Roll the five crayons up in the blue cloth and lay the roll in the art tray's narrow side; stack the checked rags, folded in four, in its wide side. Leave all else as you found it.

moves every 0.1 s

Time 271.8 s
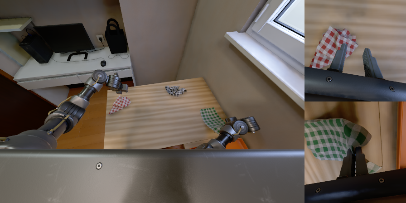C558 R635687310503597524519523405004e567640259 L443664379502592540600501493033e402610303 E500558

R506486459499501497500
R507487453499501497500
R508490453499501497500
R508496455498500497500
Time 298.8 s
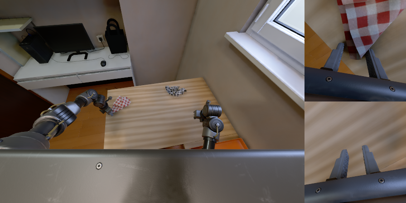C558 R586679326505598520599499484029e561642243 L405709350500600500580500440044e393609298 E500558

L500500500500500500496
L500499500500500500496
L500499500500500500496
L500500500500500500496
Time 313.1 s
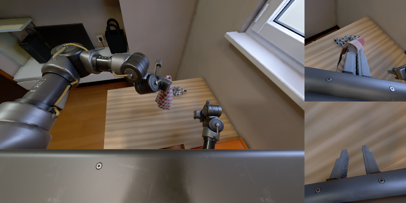C558 R586679326505598520599499484029e561642243 L523605355550556566580500440002e429558334 E500558

hold
hold
hold
hold
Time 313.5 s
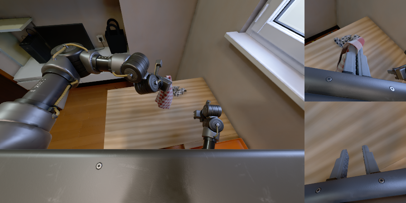C558 R586679326505598520599499484029e561642243 L523605355550556566580500440002e429558334 E500558

hold
hold
R500500500500499500500 L503507496499500500500
R499500501 L507516492497501501500
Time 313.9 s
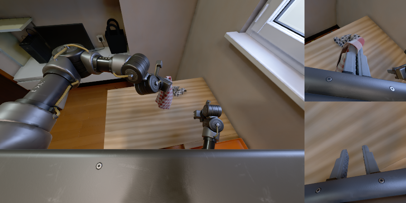C558 R586679326505598520599499484029e561642243 L523607354550557565580500439002e429559334 E500558

R499500502500499500500 L509526489495501501500
R498500502500499500500 L508532489494501501500
R496500502500498500500 L501536493495500503500
R494500503500498500500 L493538499495499504500
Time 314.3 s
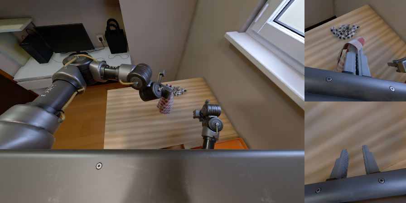C558 R585679327504598521599499486029e561642244 L525620351548563561579498439002e431568332 E500558

R493500505500497500500 L486540503495498505500e492517496
R491500506 L481542505495498505500e489515494
R490500506500498500500 L478542506495498506500
R490500506500497500500 L477541507494498506500
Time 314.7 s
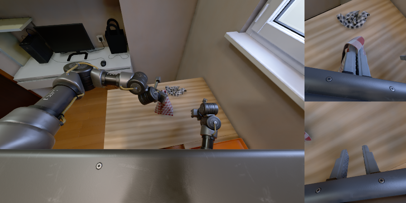C558 R581679330504598521599499490029e561642245 L518637353541571557581500442002e427575330 E500558

R489500506500497500500 L477539506494498506500
R488500506500497500500 L475535507495498506500e489510495
R487501505 L474534507496498506500e490507496
R486501505500498501500 L472534508495497506500
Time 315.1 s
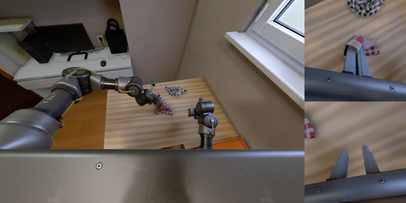C558 R576679332503598521600498493029e562642246 L507652356533578553583503444002e423579328 E500558

R485501505500497501500 L471533509495497506500
R485501506 L471531509495498506500
R486502505500498500500 L471529509495498506500
R487502504500497500500 L470529509495498506500e494504497
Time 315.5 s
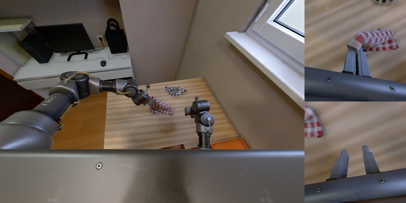C558 R571680334502598521600499497029e562642247 L496665360524584548584506446002e418583326 E500558

R487502503500497501500 L469529509494498506500e494503497
R486502503500497501500 L467528510494498506500e493504497
R485502504500497500500 L465530510493498505500e492505496
R485502503500497500500 L464530511493498505500
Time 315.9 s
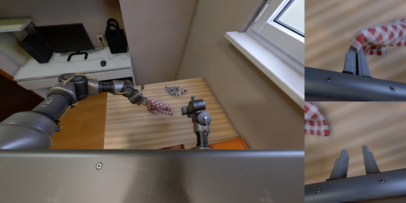C558 R565681336500598520600499501029e562642248 L482677364517590541585508448002e415585324 E500558

R486501503500497500500 L465527510493498505500
R488501502500498501500 L468525508494498505500
R491501502501498501500 L476518506495498504500
R493501501 L483512504495499504500
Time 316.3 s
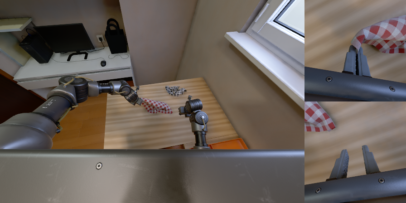C558 R561681336499598521600500504029e562642249 L471686367511593534586509449002e414587323 E500558

R497500500500498500500 L492505502
hold
hold
R500500500
hold
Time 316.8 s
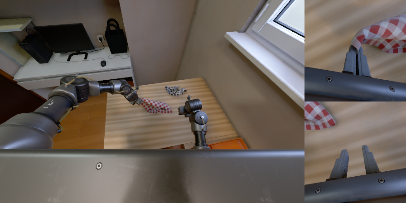C558 R560682337499598521600500505029e561642249 L469687367508594532586509449002e415587323 E500558

L502496499501500499500
L506490497504500498500
L512480493506501497500e489492501
L519470488507501496500e488488502
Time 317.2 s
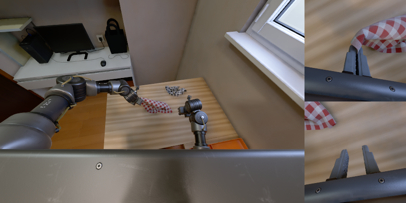C558 R560681336499598521600500505029e561642249 L473681365512592537586510449002e413586323 E500558

L524462485508502495500e490487503
L528457482509502494500e493487503
L529455482509502494500e497488504
L529457483509502494500e502489505
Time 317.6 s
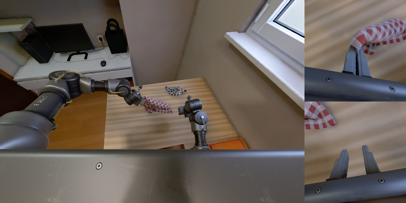C558 R560682337499598521600500505029e561641249 L484664358520586548585509448002e410581325 E500558

L528460483508502494500e505491505
L527462484507502494500e508492505
L527463484506502493500e510490506
L528463484506503493500
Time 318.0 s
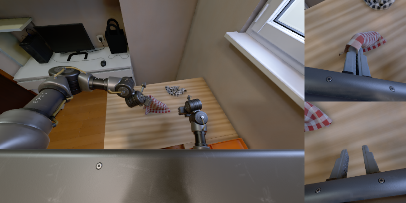C558 R560682337499598521600500505029e561642249 L495648352529578555584507446002e412577327 E500558

L527464484505503494500
L526467485505503494500
L521473488505502494500
L516480491505502495500
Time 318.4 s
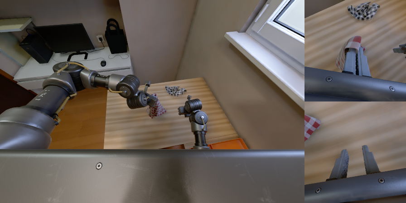C558 R560682337499598521600500505029e561642249 L504636346537571559583503444002e418574329 E500558

L509488495503501496500
hold
hold
hold
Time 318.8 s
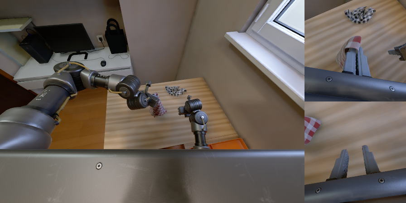C558 R560681337499598521600500505029e562642249 L506634345540569560582502443002e419574329 E500558

hold
hold
hold
hold
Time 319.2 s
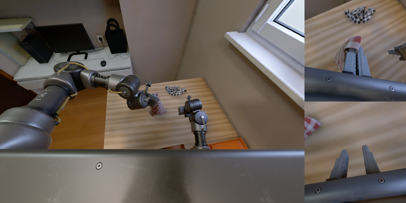C558 R560681337499598521600500505029e561642249 L506634345540569560582502443002e419574329 E500558

hold
hold
hold
hold
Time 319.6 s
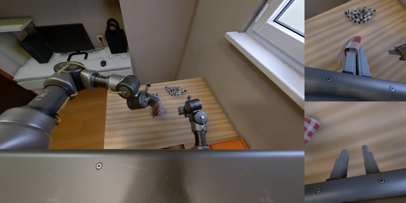C558 R560681337499598521600500505029e561642249 L506634345540569560582502443002e419574329 E500558

hold
hold
hold
hold
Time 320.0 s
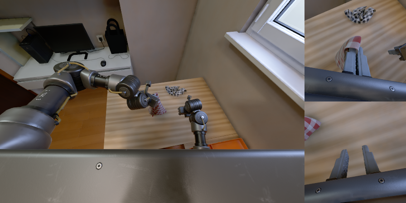C558 R560681337499598521600500505029e561642249 L506634345540569560582502443002e419574329 E500558

hold
hold
hold
hold
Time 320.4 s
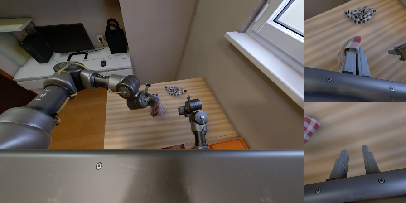C558 R560681337499598521600500505029e561642249 L506634345540569560582502443002e419574329 E500558

hold
hold
hold
hold
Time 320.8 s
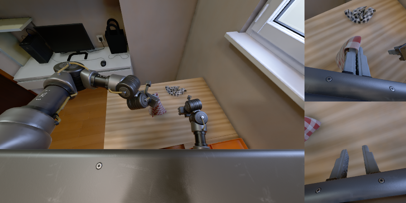C558 R560681337499598521600500505029e561642249 L506634345540569560582502443002e419574329 E500558

hold
hold
hold
hold
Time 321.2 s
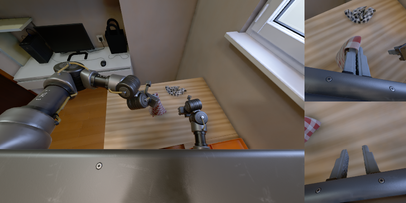C558 R560681337499598521600500505029e561642249 L506634345540569560582502443002e419574329 E500558

hold
hold
hold
hold
hold
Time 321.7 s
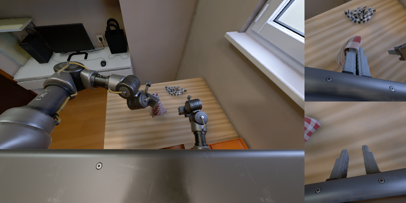C558 R560681337499598521600500505029e561642249 L506634345540569560582502443002e419574329 E500558

hold
hold
hold
hold
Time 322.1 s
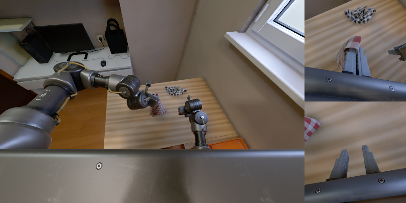C558 R560681337499598521600500505029e561642249 L506634345540569560582502443002e419574329 E500558

hold
hold
R495499499503499501500
R490498497506498502500
R482497494508497502500 L500499499
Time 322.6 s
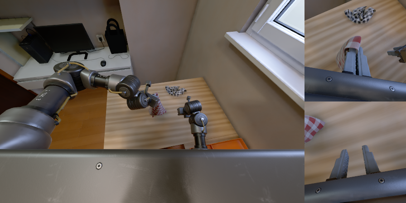C558 R558681336497597525600501507029e561642247 L506634345540570560582502443002e419574329 E500558

R476497491509497503497
R471496490510496503500
R468496489511496504500
R466496490511495504500
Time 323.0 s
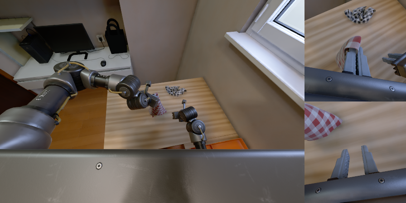C558 R545679332491592539599504513026e566642237 L506634345540569560582502443002e420574329 E500558

R466497491511495504500
R467498493511496503500e560493509
R467500493512497502500e560490523
R468501493512498502500e542490531
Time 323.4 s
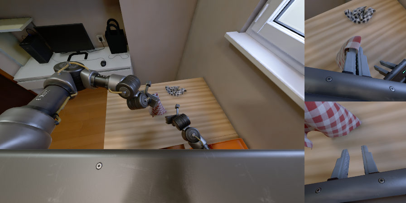C558 R532679329486584553598505519026e587640240 L506634345540569560582502443002e419574329 E500558

R468502491512498502500e517494528
R467502491513498501500e496500518
R467502492513499501500
R469501494512499501500
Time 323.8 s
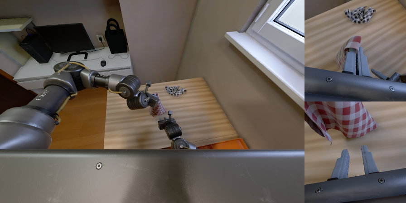C558 R519679326483573566598503522026e588639247 L506634345540569560582502443002e420573329 E500558

R473500495511499501497
R475501498510499500500
R476502501508500500500
R479501503506500500500
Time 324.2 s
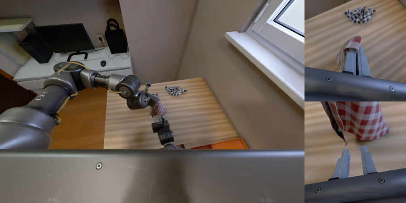C558 R508680326482564575597500523023e578641245 L506634345540569560582502443002e419573329 E500558

R484501504504500500500
R491500503503500500500 L500500500
hold
hold
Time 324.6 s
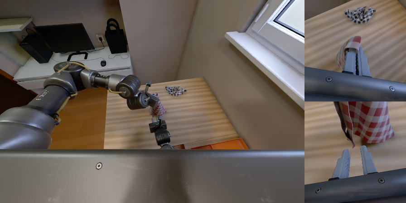C558 R505680326482561577597500523023e574642245 L506634345540569560582502443002e420574329 E500558

hold
hold
hold
hold
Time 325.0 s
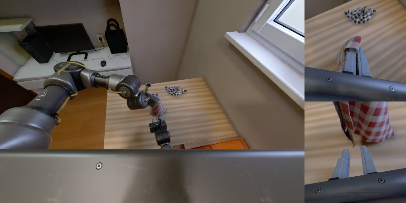C558 R505680326482561577597500523023e574642245 L506634345540569560582502443002e420574329 E500558

hold
hold
R500500500
hold
